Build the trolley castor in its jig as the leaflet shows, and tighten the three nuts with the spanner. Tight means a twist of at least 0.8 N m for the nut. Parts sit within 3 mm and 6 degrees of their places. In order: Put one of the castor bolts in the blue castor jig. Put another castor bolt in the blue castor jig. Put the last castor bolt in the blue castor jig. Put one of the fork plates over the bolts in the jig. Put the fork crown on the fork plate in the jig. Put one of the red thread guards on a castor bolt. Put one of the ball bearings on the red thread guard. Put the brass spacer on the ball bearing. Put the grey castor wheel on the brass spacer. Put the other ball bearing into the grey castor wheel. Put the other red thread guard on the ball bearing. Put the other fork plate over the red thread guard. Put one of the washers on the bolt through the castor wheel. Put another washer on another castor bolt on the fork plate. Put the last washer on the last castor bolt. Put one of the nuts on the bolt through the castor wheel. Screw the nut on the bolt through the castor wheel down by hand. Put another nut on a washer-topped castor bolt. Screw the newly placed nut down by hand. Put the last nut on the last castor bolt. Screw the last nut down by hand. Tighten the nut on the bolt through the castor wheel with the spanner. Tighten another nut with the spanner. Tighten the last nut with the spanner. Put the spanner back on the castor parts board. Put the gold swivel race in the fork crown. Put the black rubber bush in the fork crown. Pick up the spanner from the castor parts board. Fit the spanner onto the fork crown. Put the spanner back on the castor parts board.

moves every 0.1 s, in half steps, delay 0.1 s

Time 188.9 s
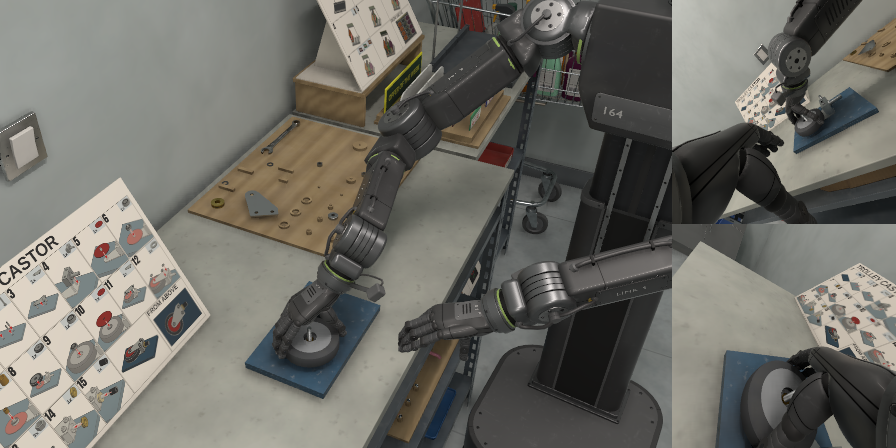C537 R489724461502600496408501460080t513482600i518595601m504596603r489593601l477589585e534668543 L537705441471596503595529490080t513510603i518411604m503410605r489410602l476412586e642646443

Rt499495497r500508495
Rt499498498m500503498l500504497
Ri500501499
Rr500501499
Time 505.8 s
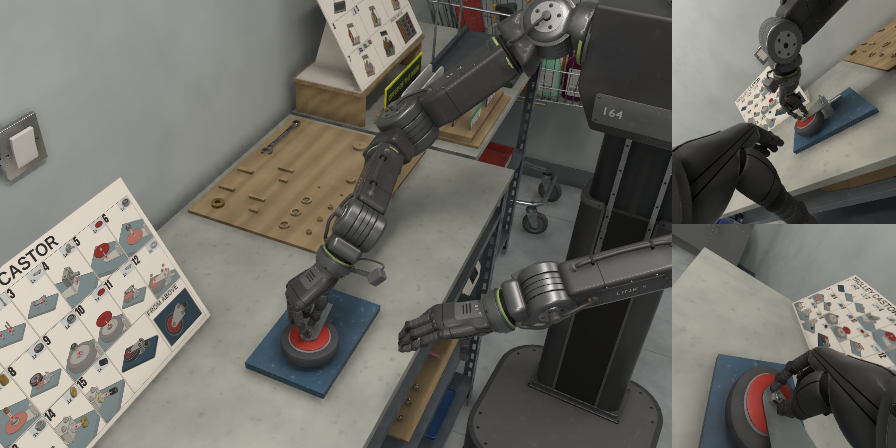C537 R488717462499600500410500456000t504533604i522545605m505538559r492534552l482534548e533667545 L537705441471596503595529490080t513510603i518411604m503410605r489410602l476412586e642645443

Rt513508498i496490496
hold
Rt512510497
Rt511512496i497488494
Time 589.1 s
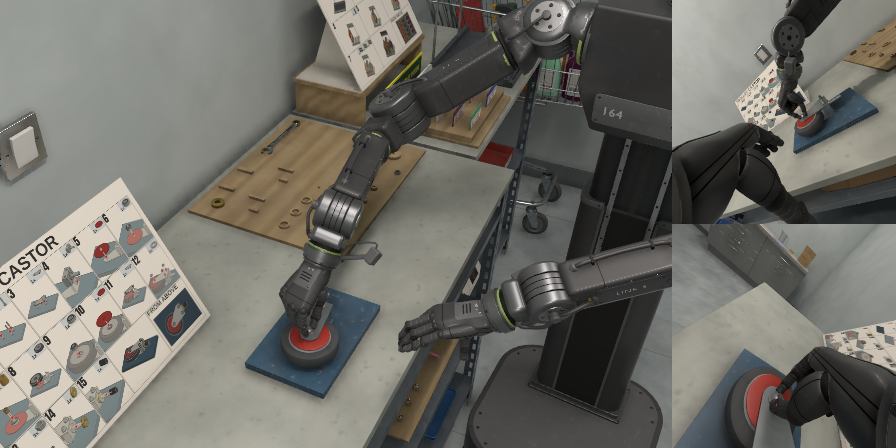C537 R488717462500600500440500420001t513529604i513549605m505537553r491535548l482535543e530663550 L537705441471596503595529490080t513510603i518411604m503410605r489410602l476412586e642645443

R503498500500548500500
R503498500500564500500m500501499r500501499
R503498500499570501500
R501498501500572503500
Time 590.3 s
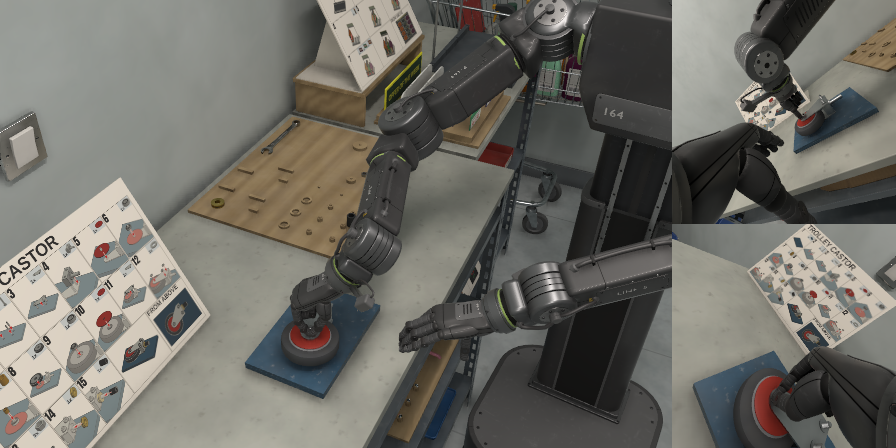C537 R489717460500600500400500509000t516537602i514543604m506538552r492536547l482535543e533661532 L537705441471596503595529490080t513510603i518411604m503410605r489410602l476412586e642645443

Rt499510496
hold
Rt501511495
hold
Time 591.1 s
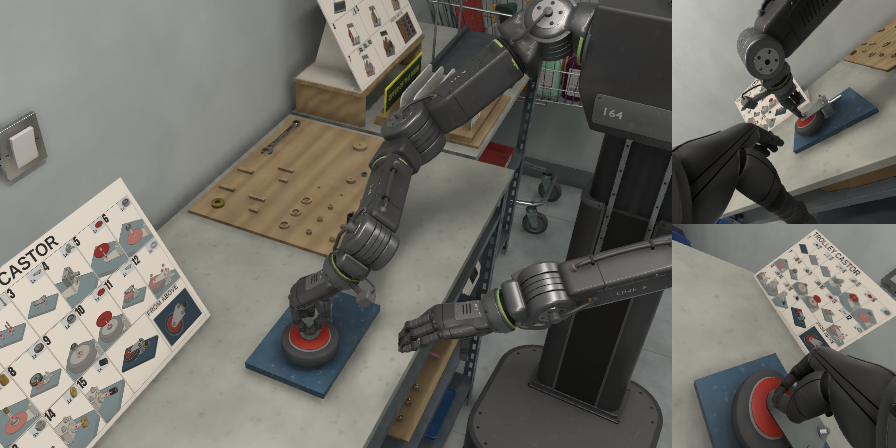C537 R488716461500600500400500501000t514535602i514545604m506537554r492536549l482535544e535665534 L537705441471596503595529490080t513510603i518411604m503410605r489410602l476412586e642645443

R503498503i498514501
R501500504r500500502
R500502506i500502500m500500502l500500502
R498502507r500500502l500500501
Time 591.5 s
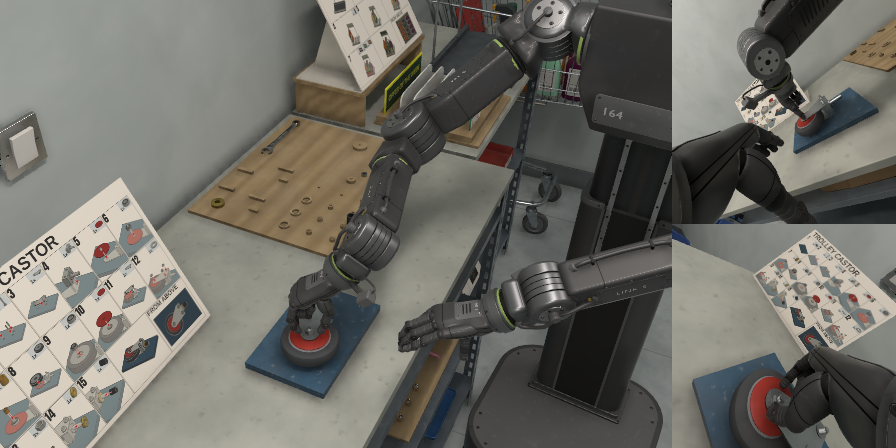C537 R488716461500600500400500501014t513521604i512560605m506536561r492534554l482533549e535665534 L537705441471596503595529490080t513510603i518411604m503410605r489410602l476412586e642645443

Rt500499500i500499500r500500501
hold
R503498503r500499501
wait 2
R503494500
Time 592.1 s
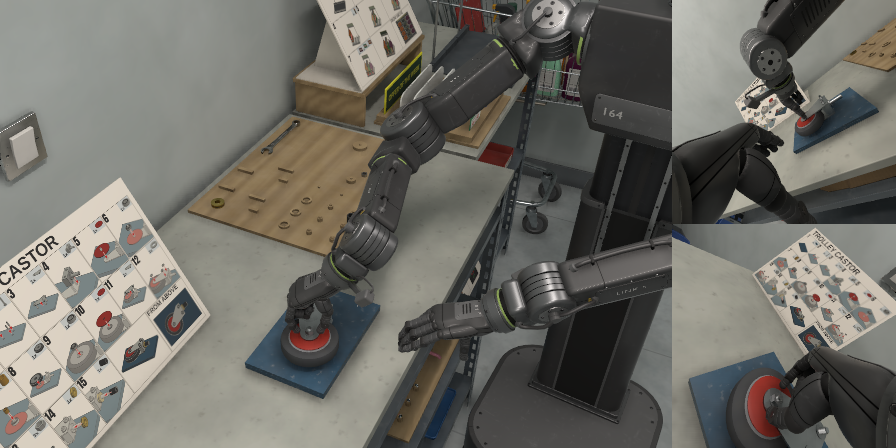C537 R488717462500600500400500501015t513520604i512559605m506536563r492534556l482533550e535665535 L537705441471596503595529490080t513510603i518411604m503410605r489410602l476412586e642645443

R504478499e485474498
R503460503500498500500e464444508
R506448524500490500500e454440538
R511448552500478500500e453444576
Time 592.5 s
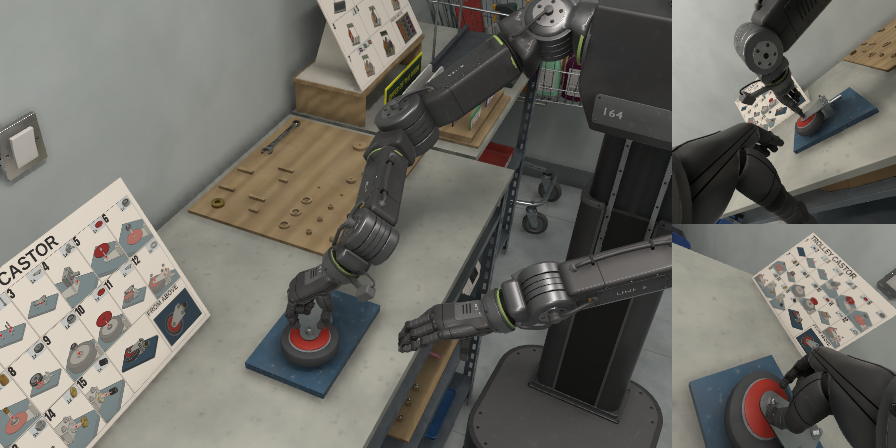C537 R488713462499600500400499500015t513520604i512559605m506536563r492533556l482533550e532662535 L537705441471596503595529490080t513510603i518411604m503410605r489410602l476412586e642645443

R523466592500466500500e456450619
R530486625501460499500e466448652
R536504647500458497500e480442665
R536510652502458496500e497436663
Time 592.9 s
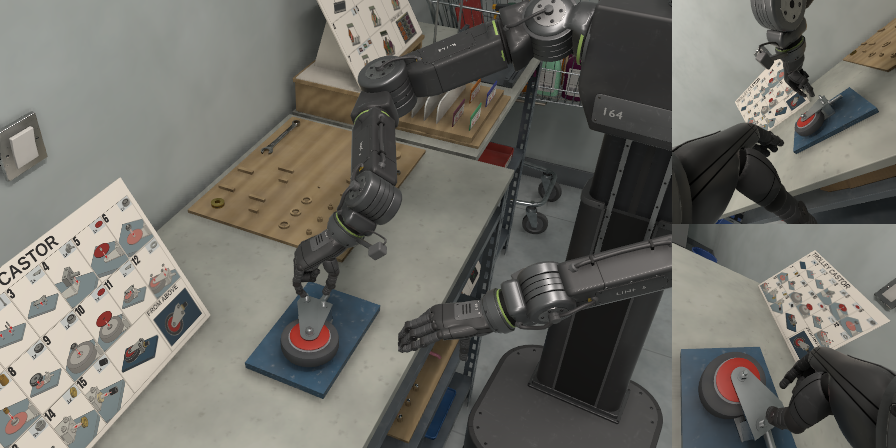C537 R491708478498600500402498480015t513520604i512559605m506536563r492533556l482533550e524652554 L537705441471596503595529489080t513510603i518411604m503410605r489410602l476412586e642645443

R537512654502460496500
R536512655501466499500
R537512657501472499500
R535510658501478499500
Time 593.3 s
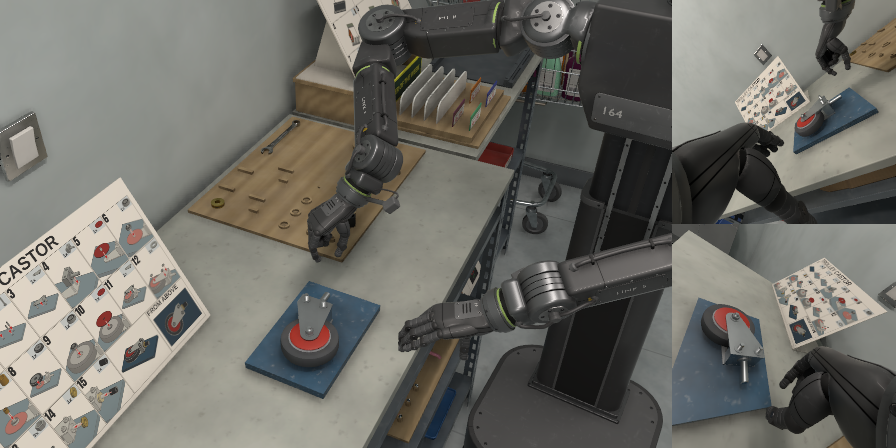C537 R496710505498600500409499459015t513520604i512559605m506536563r492533556l482533550e524639582 L537705441471596503595529489080t513510603i518411604m503410605r489410602l476412586e642645443

R535508658500486497500
R535508661
R537510660500502497500
R537512657501508499500e541428544
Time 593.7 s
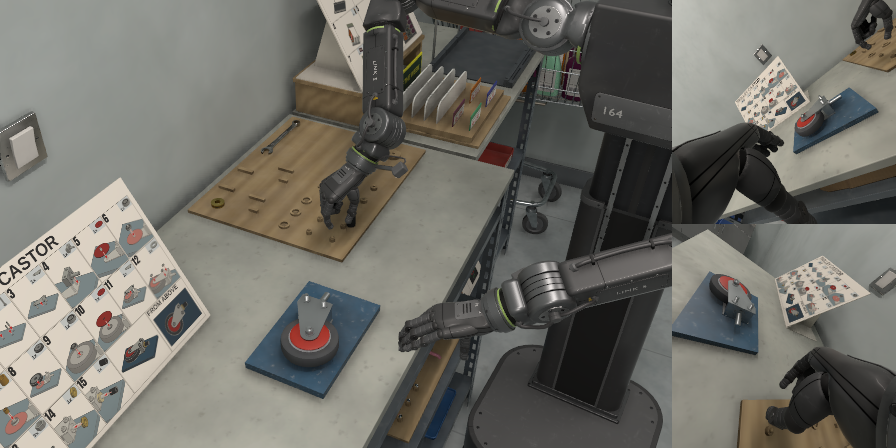C537 R501712533499600499412499452015t513520604i512559605m506536563r492533556l482533550e530618597 L537705441471596503595529489080t513510603i518411604m503410605r489410602l476412586e642645443

R539512653501516499500e543446542
R539512653501522499500
R537514654501530499500
R534516654501536499500e546480543
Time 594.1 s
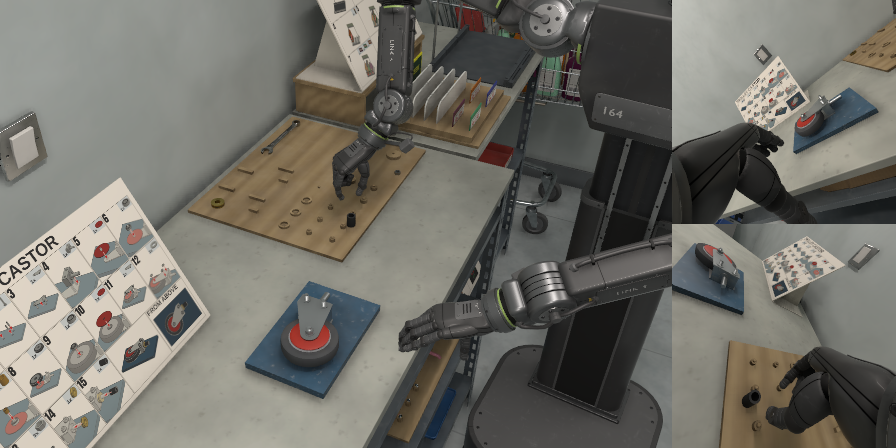C537 R507715560499600500408499461015t513520604i512559605m506536563r492533556l482533550e538607605 L537705441471596503595529490080t513510603i518411604m503410605r489410602l476412586e642645443

R531516656501540499500
R530516655501544499500
R531522641500542500500
R530528615500538500500
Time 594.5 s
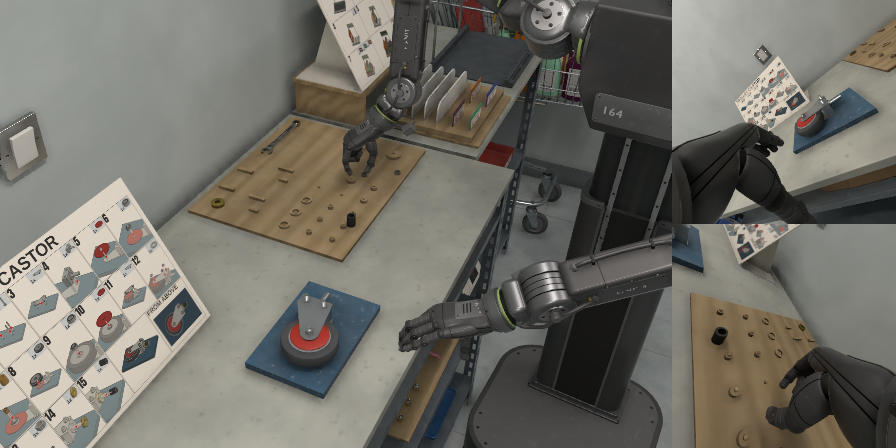C537 R512718587500600500401500485015t513520604i512559605m506536563r492533556l482533550e546604613 L537705441471596503595529490080t513510603i518411604m503410605r489410602l476412586e642646443

R522538576501528499500
R513540542501518499500
R505530517
hold
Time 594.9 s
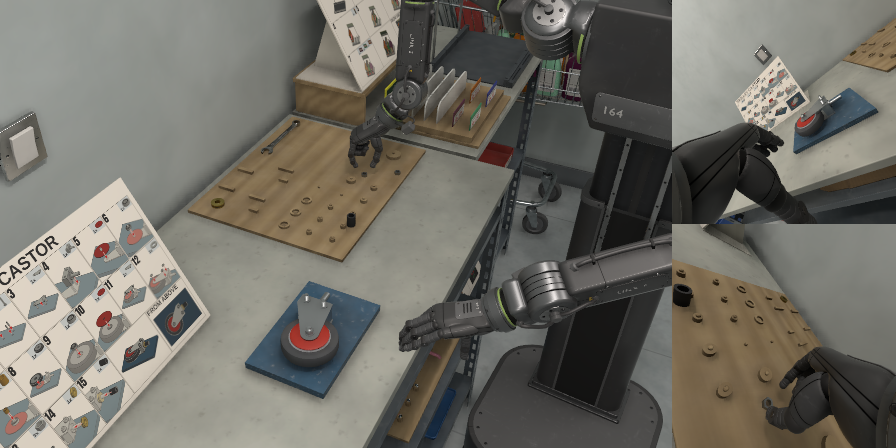C537 R515724600500600500400500501015t513520604i512559605m506536563r492533556l482533550e548608616 L537705441471596503595529490080t513510603i518411604m503410605r489410602l476412586e642646443

hold
R503498500
hold
hold
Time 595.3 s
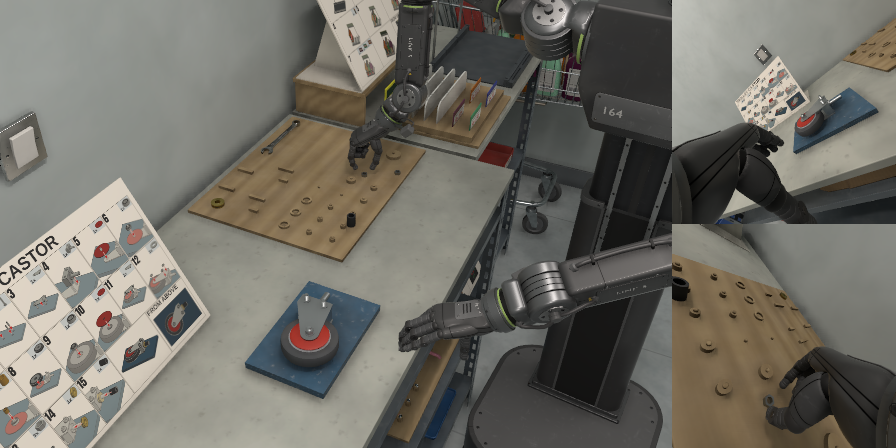C537 R515725601500600500400500501015t513520604i512559605m506536563r492533556l482533550e547609615 L537705441471596503595529490080t513510603i518411604m503410605r489410602l476412586e642646443

Rt500497501i500504501
Rt500488502i500514502
Rt500478501i500521501
Rt500475498i500524497
Rt500482497
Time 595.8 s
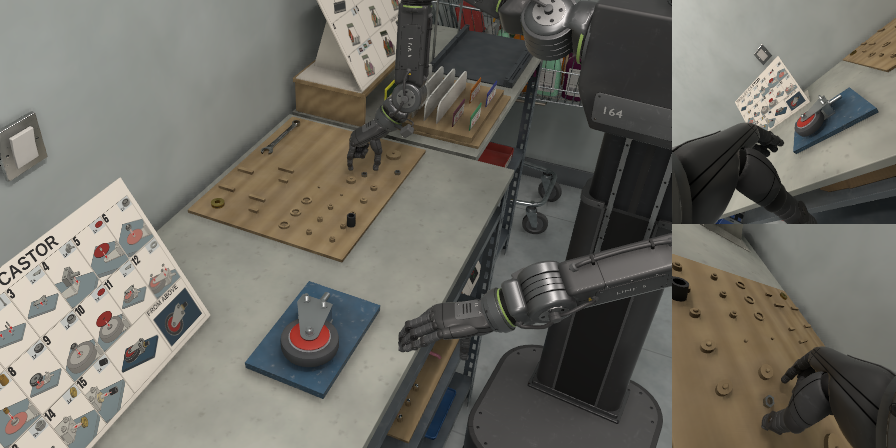C537 R515725600500600500400500501034t513508606i512573607m506536563r492533556l482533550e547609615 L537705441471596503595529490080t513510603i518411604m503410605r489410602l476412586e642646443

hold
Rt500496499
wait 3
R503500500t500503501i500496500
R504502502t500508500i500491494
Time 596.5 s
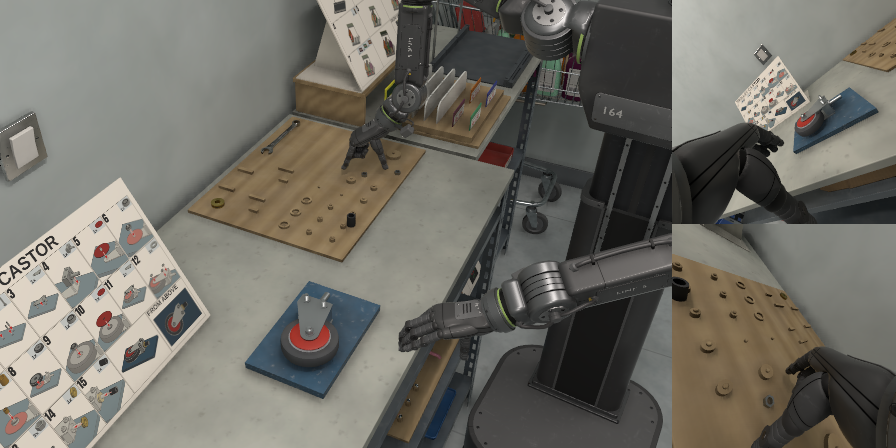C537 R515725600500600500400500501059t512490603i512586605m506536563r492533556l482533550e547609615 L537705441471596503595529490080t513510603i518411604m503410605r489410602l476412586e642646443

R504504502t500511497i500490491
R503504503t500512491i500492487
R501504501t501512487i501492490
R501504501t500511490i501490495
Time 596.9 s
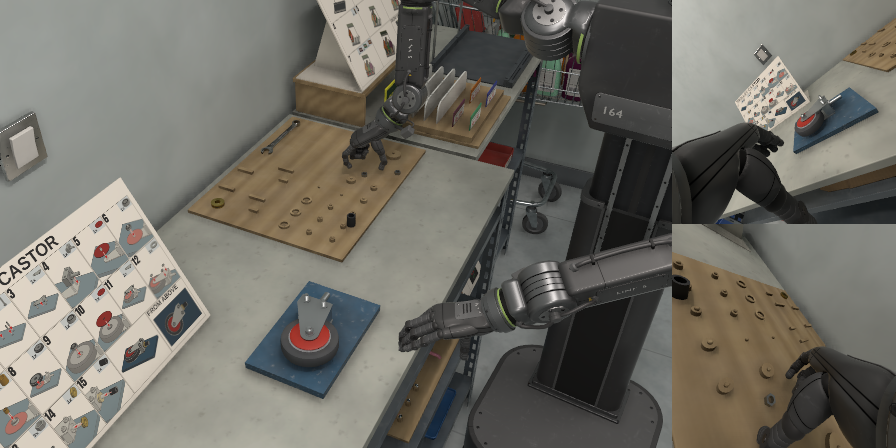C537 R515726601500600500400500501039t513502601i512572597m506536563r492533556l482533550e547610615 L537705441471596503595529490080t513510603i518411604m503410605r489410602l476412586e642646443

Rt500511494i501490498
R503502503t501510498i501495500
R504502502t501505500i501495500
R503504500
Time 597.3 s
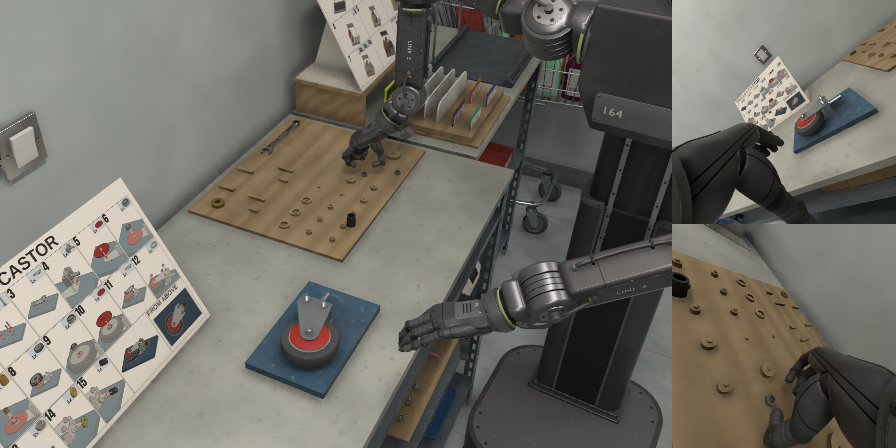C537 R515727601500600500400500501020t513516591i514561592m506536563r492533556l482533550e546611615 L537705441471596503595529490080t513510603i518411604m503410605r489410602l476412586e642646443

R501510499
R501514499t500501500
R503518497t500500499i500498499
R501520499t500504498i500494498m500500498r500500498l500500499
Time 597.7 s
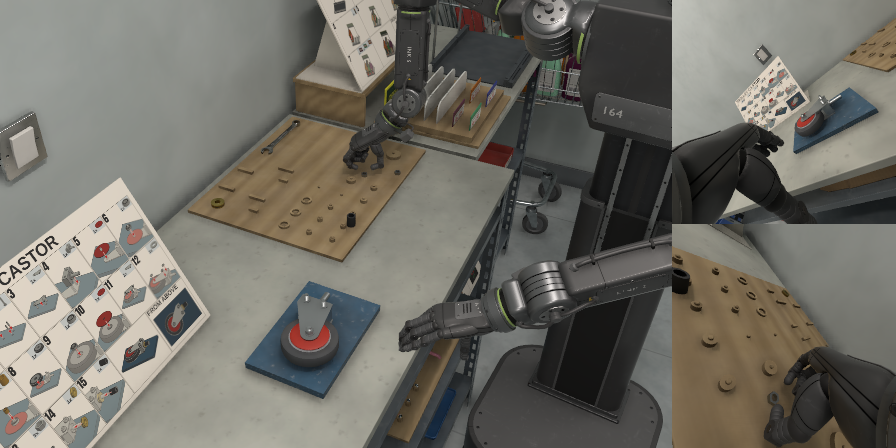C537 R515729601500600500400500501016t514518591i514558592m506536563r492533556l482533550e545612614 L537705441471596503595529490080t513510603i518411604m503410605r489410602l476412586e642646443

R503518500t500501500i500499500m499500500r500500499l501500500
R504514502t500504499i500497499m500500499l500500499
R504508502t500500501i499503501m500500501r500500501l500500501
hold
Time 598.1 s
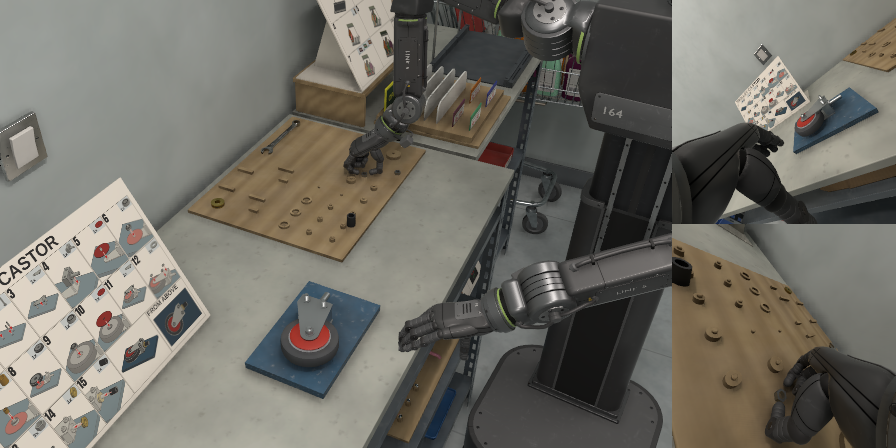C537 R515732601500600500400500501012t514521590i515555591m505536562r492533555l482533550e543615613 L537705441471596503595529490080t513510603i518411604m503410605r489410602l476412586e642646443

hold
hold
hold
Ri500501500
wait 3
R501500501
Ri500501501
hold
R503500500
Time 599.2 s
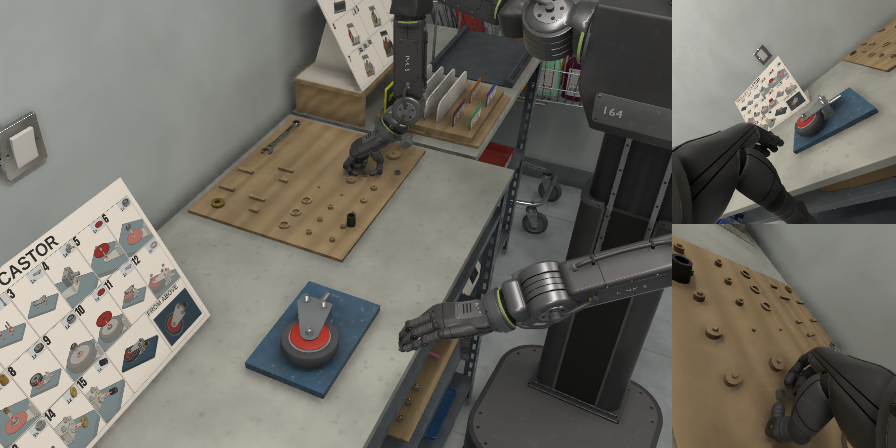C537 R515733601500600500400500501013t514521591i514558591m505536563r492533556l482533550e542616612 L537705441471596503595529490080t513510603i518411604m503410605r489410602l476412586e642646443

hold
Ri499501501
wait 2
Rt501505500i501495501
Ri501495500
Ri501495500
Ri500495500
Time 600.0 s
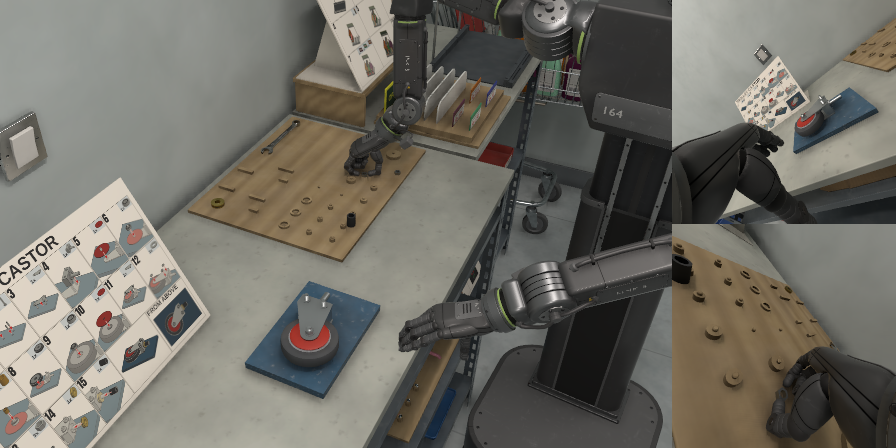C537 R515733601500600500400500501008t515525591i515554591m505536563r492533556l482533550e542616613 L537705441471596503595529490080t513510603i518411604m503410605r489410602l476412586e642646443

Rt500501500
Rt500502500i500495501
Rt500503500i501495501
Rt500500499i500499499
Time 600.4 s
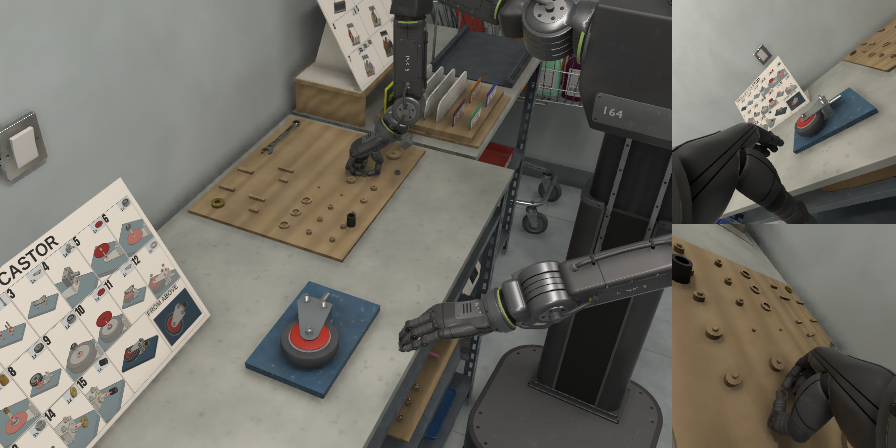C537 R515733601500600500400500501004t515526591i515549592m505536563r492533556l482533550e542616613 L537705441471596503595529490080t513510603i518411604m503410605r489410602l476412586e642646443

Rt500502498i500498498m500500498r500500498l500500498
Rm500500497
Rt500504499i500497499r500500497l501500498
Rm500500497l501500498
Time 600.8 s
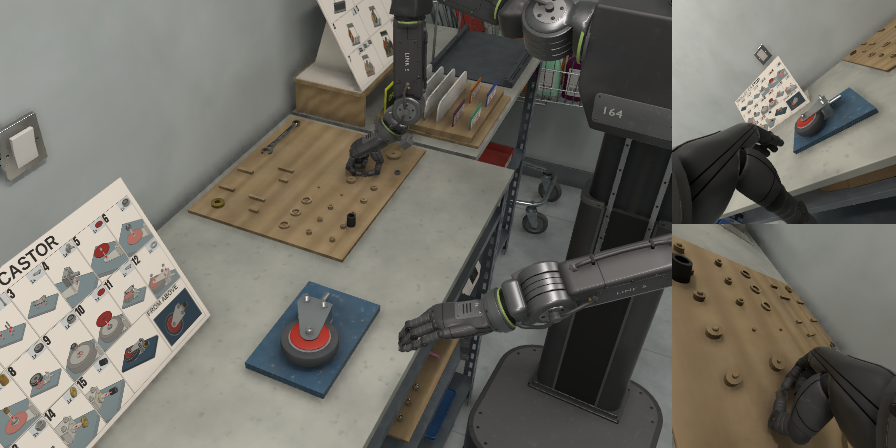C537 R515733601500600500400500501004t515526590i515549591m505536560r492533554l482533549e542616612 L537705441471596503595529490080t513510603i518411604m503410605r489410602l476412586e642646443

Rr500500498
Rm500500497r500500498l500500498
hold
hold
R503496500
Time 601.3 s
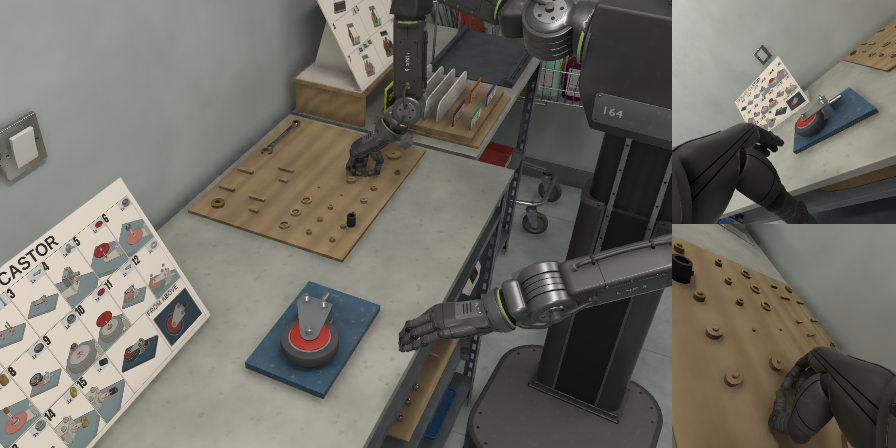C537 R515733601500600500400500501003t515527590i515549591m505536556r492533551l482533546e542616612 L537705441471596503595529490080t513510603i518411604m503410605r489410602l476412586e642646443

R503494500
R501488501
R501484501
hold
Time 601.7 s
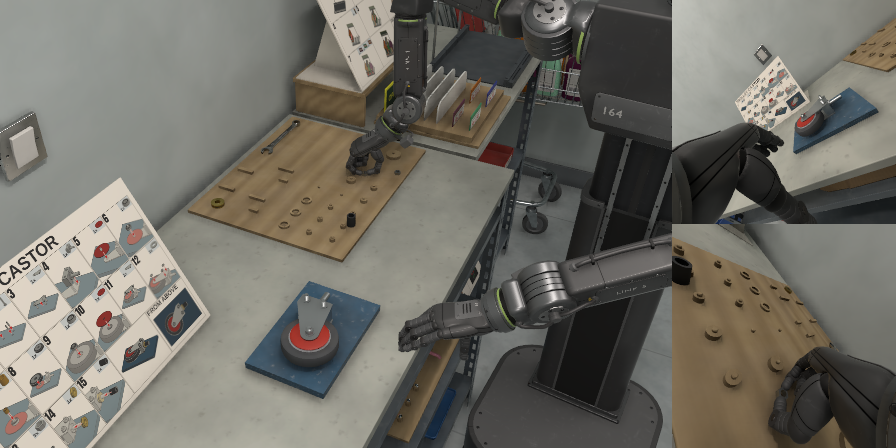C537 R515732601500600500400500501003t514527590i515549592m505536556r492533551l482533546e543615613 L537705441471596503595529490080t513510603i518411604m503410605r489410602l476412586e642646443

hold
Rt501503499i501496498m500501499r500501499l500501499
hold
hold
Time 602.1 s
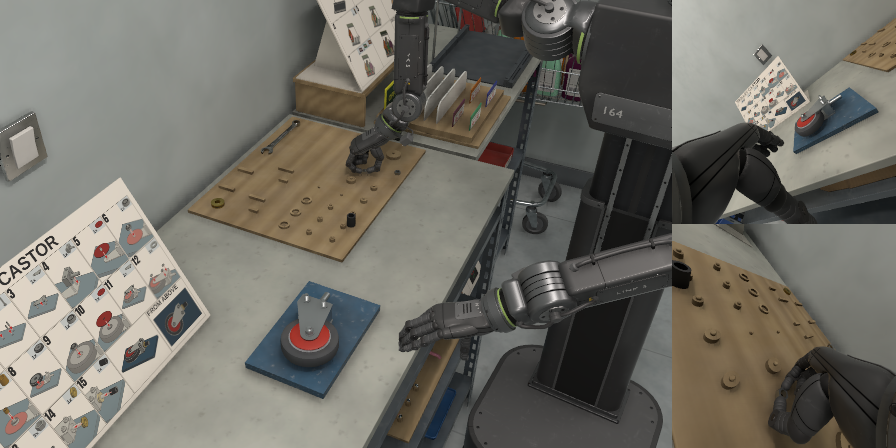C537 R515731601500600500400500501003t515527590i515549592m505537556r492534550l482534545e544614614 L537705441471596503595529490080t513510603i518411604m503410605r489410602l476412586e642646443

R503490500
R503482500
R503470500501498501500
R502462496501496501500
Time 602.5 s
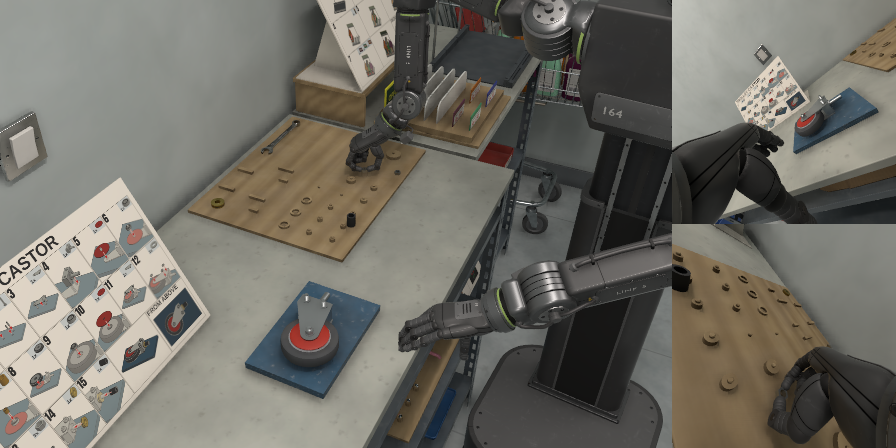C537 R515729601500600500400500501004t515527590i516549591m505537555r492534550l482534545e545613614 L537705441471596503595529490080t513510603i518411604m503410605r489410602l476412586e642646443

R497462481499494501500
R494466463499492501500
R488474441500490500500
R485480428500488500500
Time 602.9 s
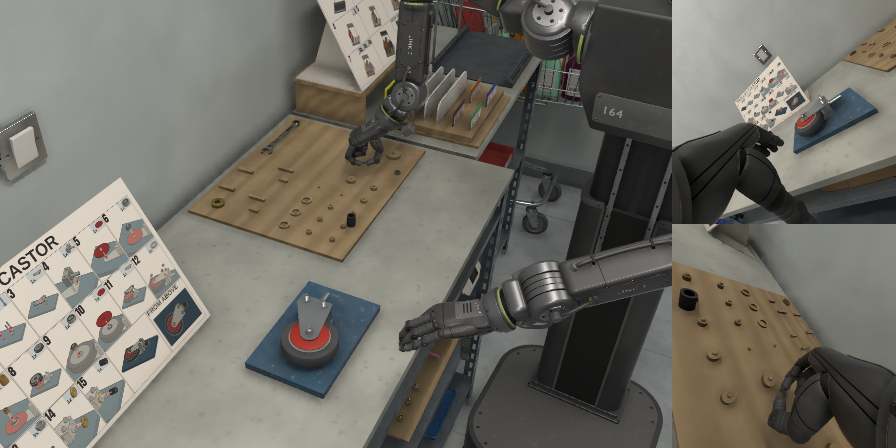C537 R514723596500600500400500497004t515527590i516549591m505537555r492534550l482534545e547608615 L537705441471596503595529490080t513510603i518411604m503410605r489410602l476412586e642646443

R481486412500486500500
R481490402499486501500
R478490394500484500500
R476490388500484500500
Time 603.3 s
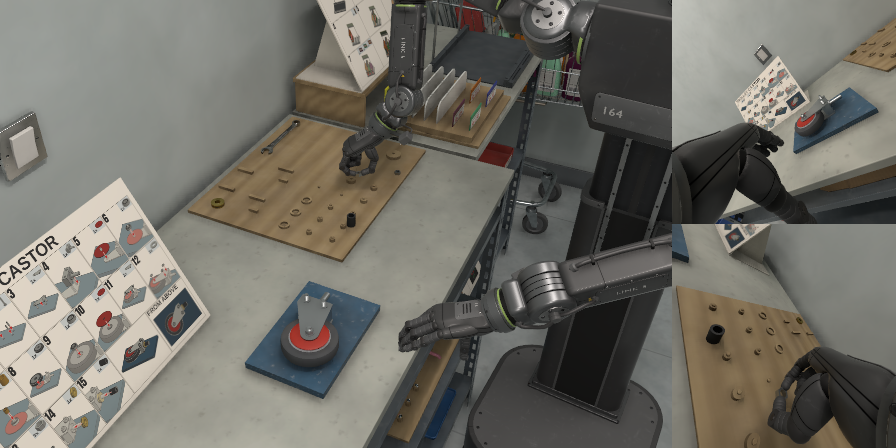C537 R510721581500600501401500489004t515527590i516549591m505537555r492534550l482534545e544608612 L537705441471596503595529490080t513510603i518411604m503410605r489410602l476412586e642646443

R473490382500484500500
R471492379499482501500
R469490378497482500500
R468490379497482500500
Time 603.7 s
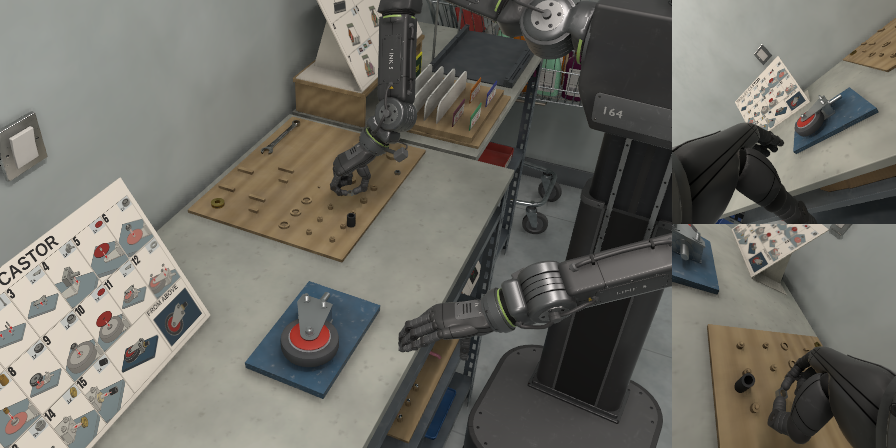C537 R505719560500600501402500479004t515527590i516549591m505537555r492534550l482534545e537612606 L537705441471596503595529490080t513510603i518411604m503410605r489410602l476412586e642645443

R468488379499482501500
R469488380499482501500
R469486380499484501500
R471486379499484501500
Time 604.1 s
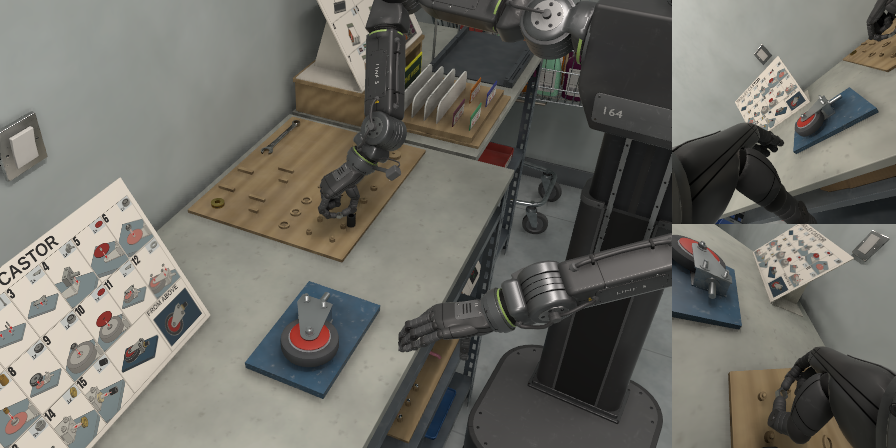C537 R499718538500600500405500468004t515527590i516549591m505537555r492534550l482534545e532620600 L537705441471596503595529490080t513510603i518411604m503410605r489410602l476412586e642645443

R474486379500482500500
R475484381500482500500
R476484382499482501500
R476486385499484501500
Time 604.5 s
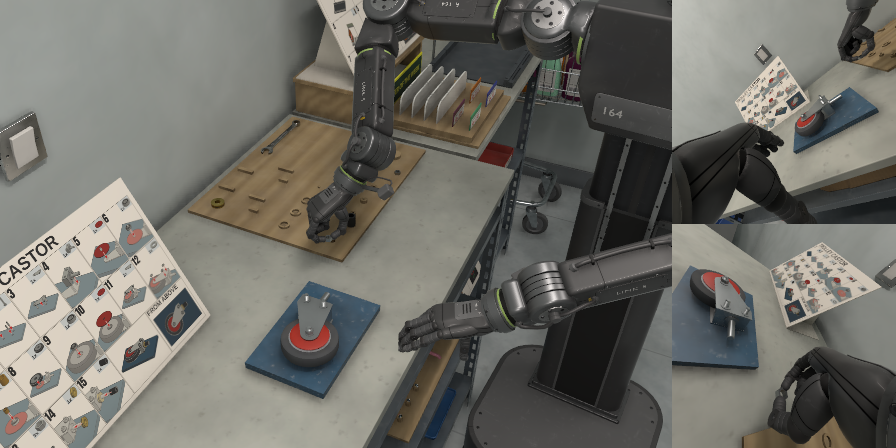C537 R494716517501600501409501459004t515527590i516549591m505537555r492534550l482534545e527629591 L537705441471596503595529490080t513510603i518411604m503410605r489410602l476412586e642645443

R477488389499484501500
R478490399500486503500
R480490411500486503500
R481492421499488501500e489526433
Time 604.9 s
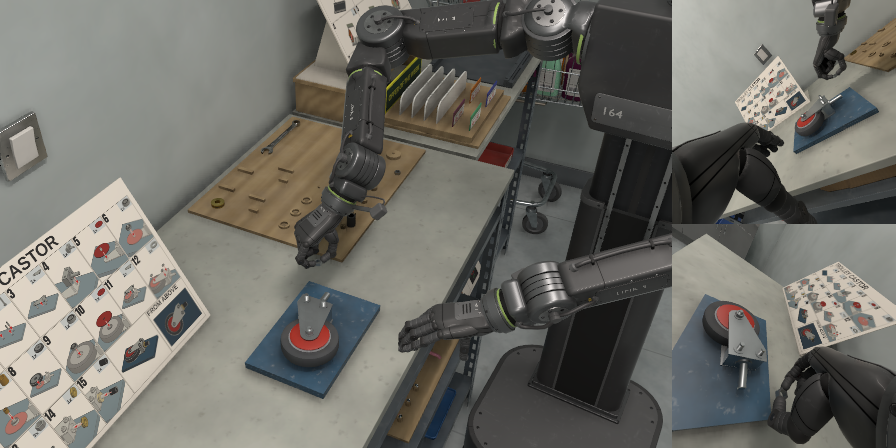C537 R490714498500600501413501450004t515527590i516549591m505537555r492534550l482534545e523638579 L537705441471596503595529490080t513510603i518411604m503410605r489410602l476412586e642645443

R484496431499490501500e491518439
R485502441499492501500
R491510457
R495516470499496501500
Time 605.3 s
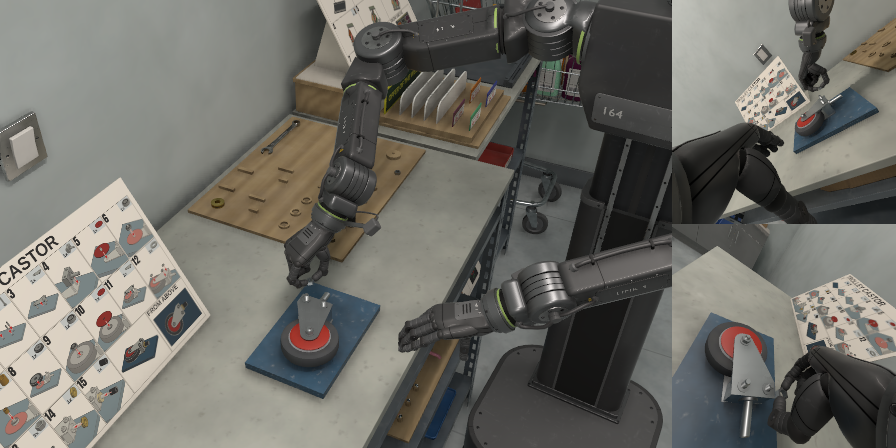C537 R486714485500600500417501445004t515527590i516549591m505537555r492534550l482534545e522642568 L537705441471596503595529490080t513510603i518411604m503410605r489410602l476412586e642645443

R498514486
hold
hold
hold
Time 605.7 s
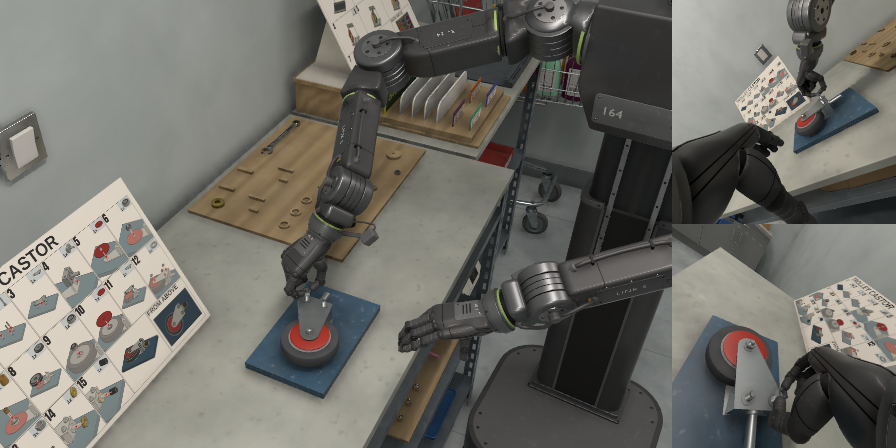C537 R486716482500600500417500444004t515527590i516549591m505537555r492534550l482534545e522644564 L537705441471596503595529490080t513510603i518411604m503410605r489410602l476412586e642645443

hold
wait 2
R501498501498500507500
R500500503496500514500
R501500504496500514500
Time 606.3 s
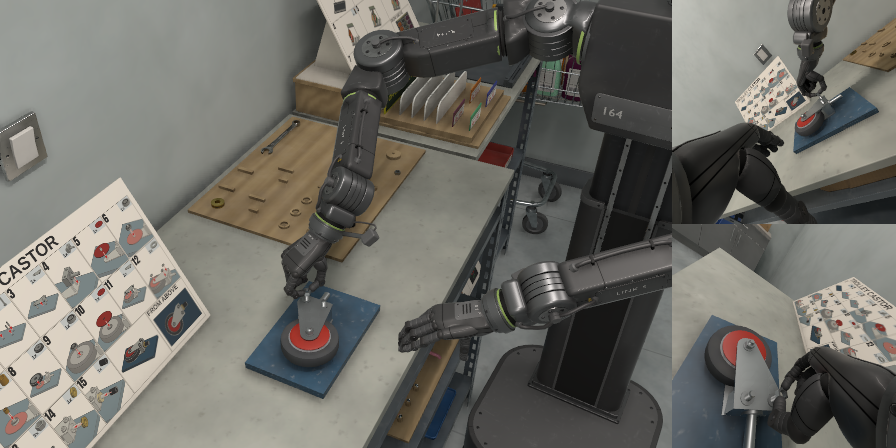C537 R485716483498600499417498444004t515527590i516549591m505537555r492534550l482534545e522644565 L537705441471596503595529490080t513510603i518411604m503410605r489410602l476412586e642645443

hold
hold
R503498500
hold
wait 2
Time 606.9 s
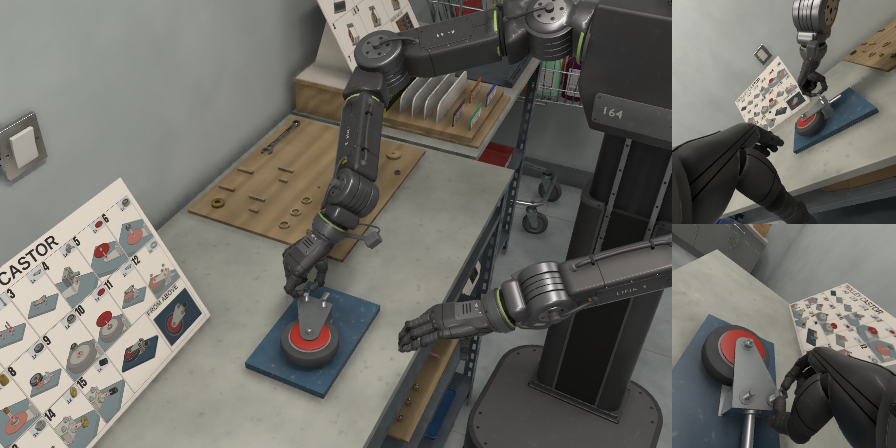C537 R485717483493600498418493444004t515527590i516549591m505537555r492534550l482534545e522645565 L537705441471596503595529490080t513510603i518411604m503410605r489410602l476412586e642645443

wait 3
R500500500
R500502500
R503504500
R504506502
R504508502
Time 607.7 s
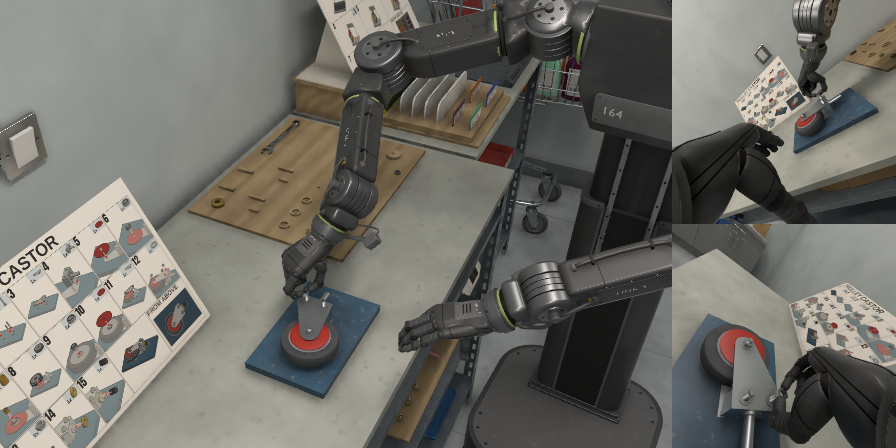C537 R485717483493600498418493444004t515527590i516549591m505537555r492534550l482534545e522645565 L537705441471596503595529490080t513510603i518411604m503410605r489410602l476412586e642645443

R503508500
R503506500
R503504500
hold
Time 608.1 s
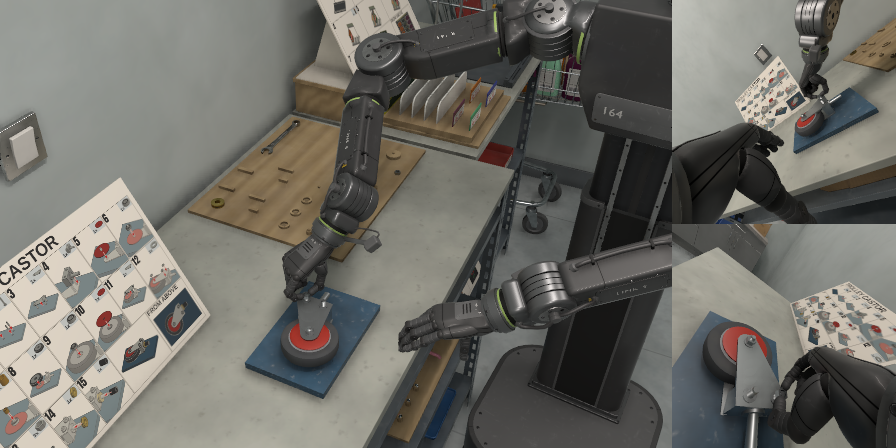C537 R485719483493600498418493444004t515527590i516548591m505537555r492534550l482534545e522646565 L537705441471596503595529490080t513510603i518411604m503410605r489410602l476412586e642645443

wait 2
Rt500501500i500498499
Rt500500501i500499500
Rt500499500i500501500
Rt500498500i500502500
Rt500498500i500503500
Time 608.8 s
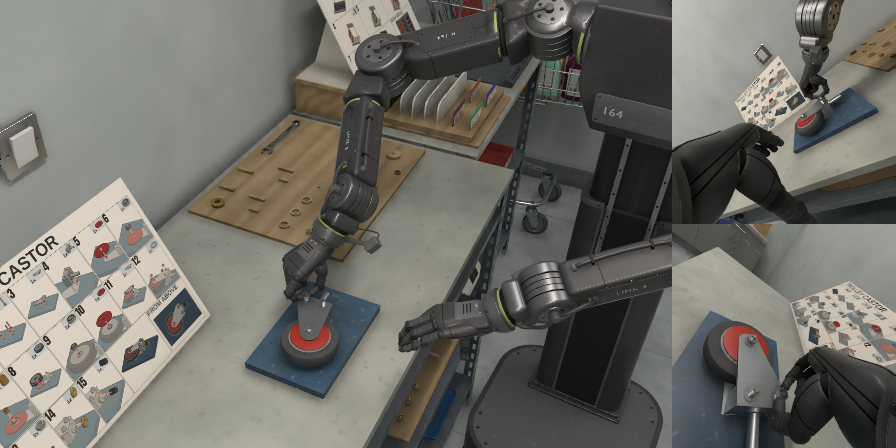C537 R485719483493600498418493444005t515525591i515549591m505537555r492534550l482534545e522646565 L537705441471596503595529490080t513510603i518411604m503410605r489410602l476412586e642645443

Rt500497500i500503500
Rt500496500i500504500
Rt500499500i499504500m500499503r500500502l500500501
Rm500499504r500500503
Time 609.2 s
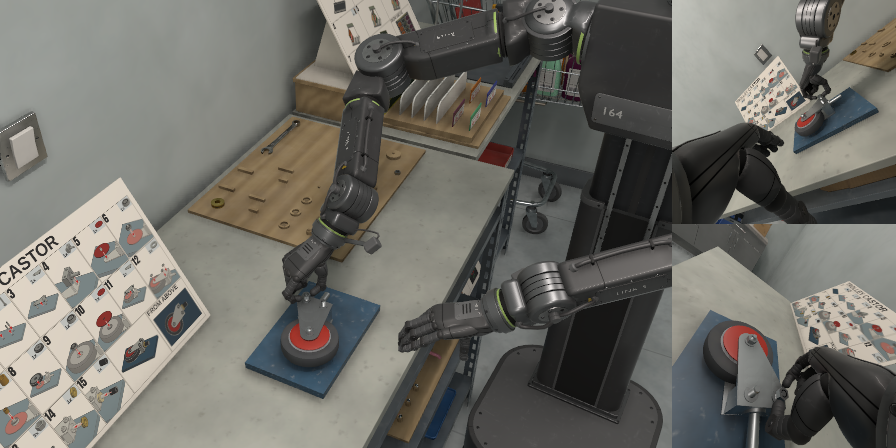C537 R485720483493600498418493444010t515522591i515553591m505537555r492534550l482534545e522646565 L537705441471596503595529490080t513510603i518411604m503410605r489410602l476412586e642645443

Ri499502500m500500505l500500501
Rm500500504r500500503l500500501
Rl500500501
Rt499500500l500500501
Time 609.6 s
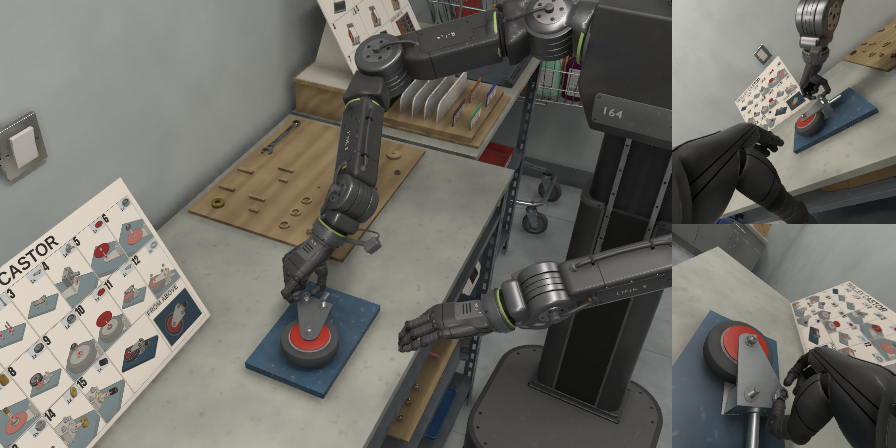C537 R485719483493600498418493444011t515522591i514556591m505536561r492534554l482534547e522646565 L537705441471596503595529490080t513510603i518411604m503410605r489410602l476412586e642645443

Rr500500501l500500501
Rl501499503
hold
R503494500l500500501
R504488499500498497500l500500501
R506484498502494493500m500500501
R506482498504490489500
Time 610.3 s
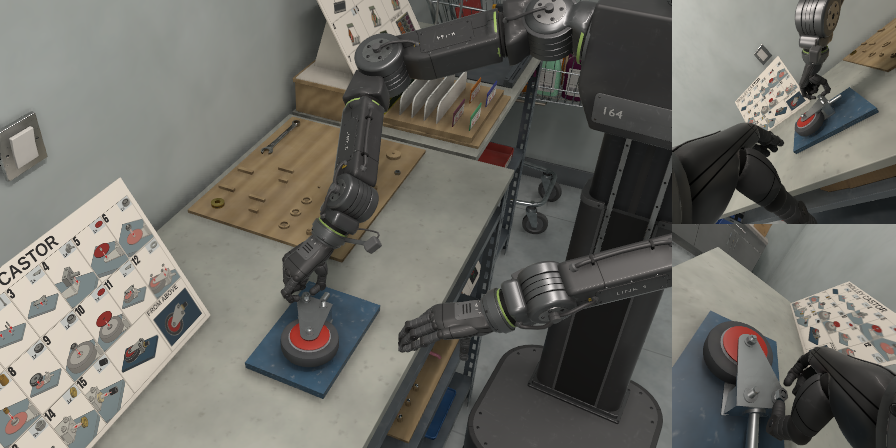C537 R485719483494600498418494444011t514522591i514556591m505536562r492534555l482533550e522646565 L537705441471596503595529490080t513510603i518411604m503410605r489410602l476412586e642645443

R506484498504490489500
hold
hold
R503496500500498500500
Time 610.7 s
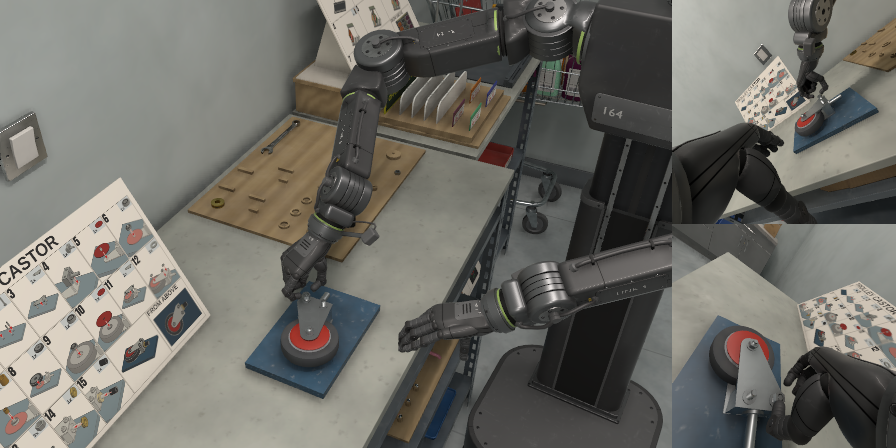C537 R486717482500600500421500439011t514522591i514556591m505536563r492534555l482533550e522644565 L537705441471596503595529490080t513510603i518411604m503410605r489410602l476412586e642645443

hold
hold
hold
Ri500501502
Rt501495507i499508509
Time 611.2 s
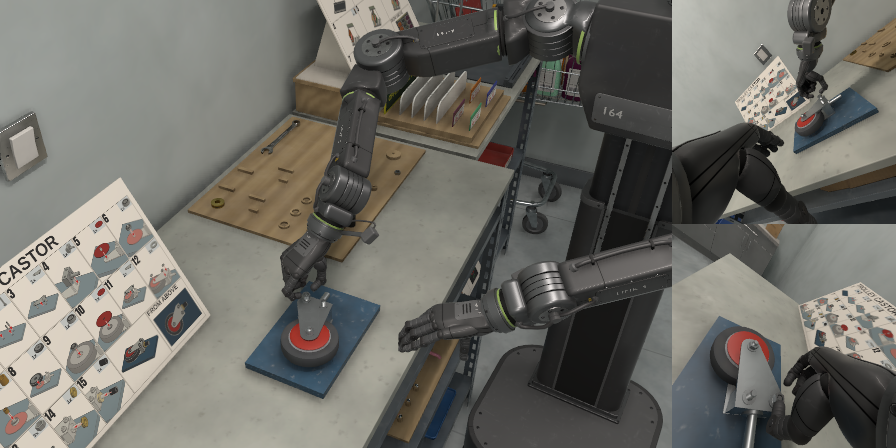C537 R486716482500600500421500439011t514522591i514556591m505536563r492534555l482533550e522644565 L537705441471596503595529490080t513510603i518411604m503410605r489410602l476412586e642645443

Rt500483513i498520513
Rt501475512i498526509
Rt500474505i500520503
Rt498483500i501511500
